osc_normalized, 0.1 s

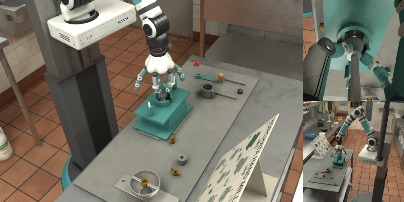R 494 5 163, 1 1 -100, 83 -56 0, 18, tips 0 -15 146, 89 -29 145, 11 16 146, -10 14 146, -89 -29 145. Base. Camera 1179 -685 883, -57 53 -63, 72 69 -8

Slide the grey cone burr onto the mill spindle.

[0.000, 0.000, -0.014, 0.000, 0.000, 0.000, 0.96, -0.003, -0.028, 0.022, 0.000, 0.000, 0.000, 0.014, 0.017, 0.015, -0.018, 0.020, 0.023, 0.000, 0.000, 0.000, 0.000, 0.000, 0.000]
